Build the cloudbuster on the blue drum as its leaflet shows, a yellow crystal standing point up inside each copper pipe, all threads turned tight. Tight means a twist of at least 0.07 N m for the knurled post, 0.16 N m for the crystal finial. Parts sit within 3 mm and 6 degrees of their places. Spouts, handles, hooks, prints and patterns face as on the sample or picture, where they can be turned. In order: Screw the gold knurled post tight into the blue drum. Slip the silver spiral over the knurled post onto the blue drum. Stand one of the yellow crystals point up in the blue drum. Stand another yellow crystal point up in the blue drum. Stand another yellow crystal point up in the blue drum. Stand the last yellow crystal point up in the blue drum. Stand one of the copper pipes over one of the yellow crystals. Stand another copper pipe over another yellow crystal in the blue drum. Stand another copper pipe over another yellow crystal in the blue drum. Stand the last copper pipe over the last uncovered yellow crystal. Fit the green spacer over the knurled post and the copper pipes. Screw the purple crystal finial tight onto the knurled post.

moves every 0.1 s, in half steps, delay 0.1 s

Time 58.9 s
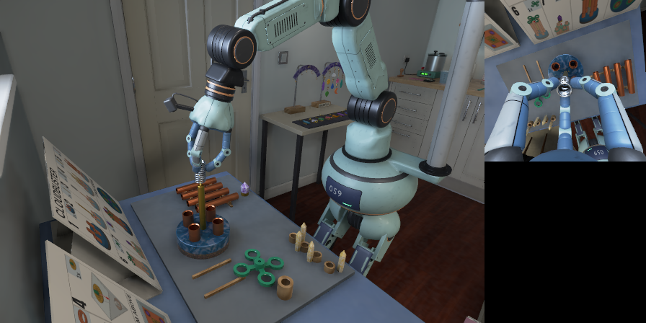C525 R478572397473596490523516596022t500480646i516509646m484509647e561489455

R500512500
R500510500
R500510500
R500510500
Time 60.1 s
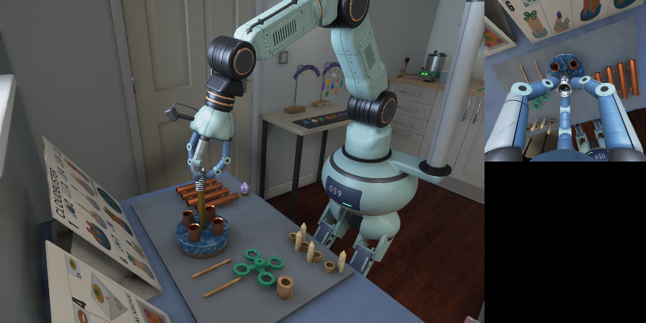C525 R478577397473596490523516596022t500480646i516509646m484509647e560490454

R500548500497492514500
R501554503494486522500
R502556504494482527500
R503556502494482527500
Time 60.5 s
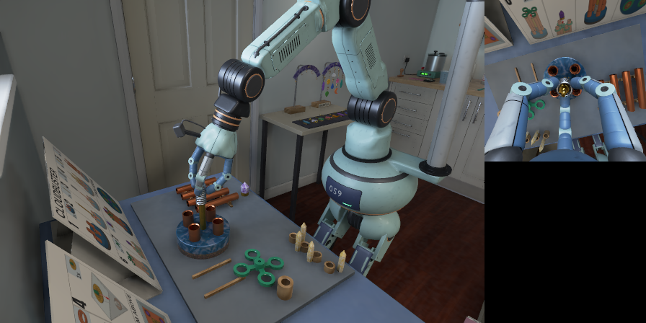C525 R478588397463592486513521597022t500480646i516509646m483509647e561490454

R502550501494486519500
R503544499495490513500
R501540498
R500536500499498502500
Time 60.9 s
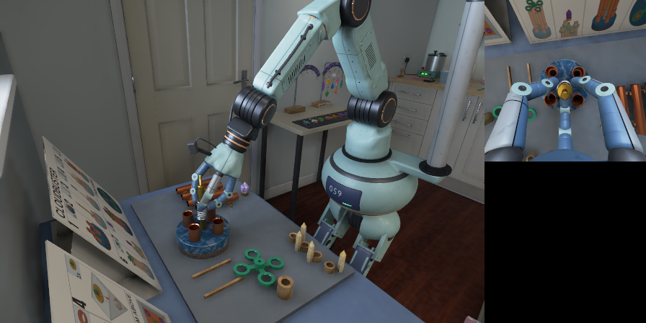C525 R479598397454586478501525597023t500480646i516509647m483509646e561490454

R498530499
R498524499
R500514500
R500506500
